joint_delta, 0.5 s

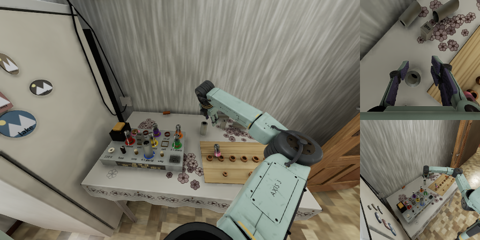R joints 36 97 -83 93 -107 94 89, 849 51 113, 38 -20 -91, -55 -83 -5, 53. Torso joints 573. Base. Head 20 38. Camera 237 29 565, 74 27 -62, 34 -94 0

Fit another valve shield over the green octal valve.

R441488543353625575534500 B500500500
